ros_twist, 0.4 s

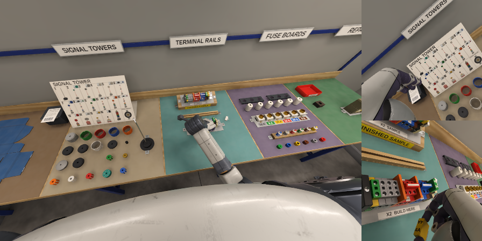R 457 -205 78, -11 -14 -98, 70 -71 2, 14, tips 17 26 107, 18 65 108, 6 44 67, -10 41 60, -22 41 54. L 378 506 521, 0 0 -100, -100 0 0, 96, tips 15 12 123, 21 -106 124, 4 -106 125, -13 -107 122, -28 -104 102. Base. Head -9 54. Camera 122 -10 702, 58 -9 -81, -15 -99 0

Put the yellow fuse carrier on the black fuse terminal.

right_twist: {linear: {x: 0.047, y: -0.055, z: 0.042}, angular: {x: 0.45, y: -0.37, z: 0.39}}
right_gripper: {position: 0.011}
right_thumb: {thumb_x: 0.000, thumb_y: 0.000, thumb_z: 0.000}
right_index: {index_x: 0.000, index_y: 0.000, index_z: 0.000}
right_middle: {middle_x: 0.000, middle_y: -0.001, middle_z: 0.002}
right_ring: {ring_x: 0.000, ring_y: -0.001, ring_z: 0.003}
right_little: {little_x: 0.001, little_y: 0.000, little_z: 0.002}
left_twist: {linear: {x: 0.000, y: 0.000, z: 0.000}, angular: {x: 0.00, y: 0.00, z: 0.00}}
left_gripper: {position: 0.096}
left_thumb: {thumb_x: 0.000, thumb_y: 0.000, thumb_z: 0.000}
left_index: {index_x: 0.000, index_y: 0.000, index_z: 0.000}
left_middle: {middle_x: 0.000, middle_y: 0.000, middle_z: 0.000}
left_ring: {ring_x: 0.000, ring_y: 0.000, ring_z: 0.000}
left_little: {little_x: 0.000, little_y: 0.000, little_z: 0.000}
cmd_vel: {linear: {x: 0.000, y: 0.000}, angular: {z: 0.000}}
head: {pan: 0.00, tilt: 0.00}
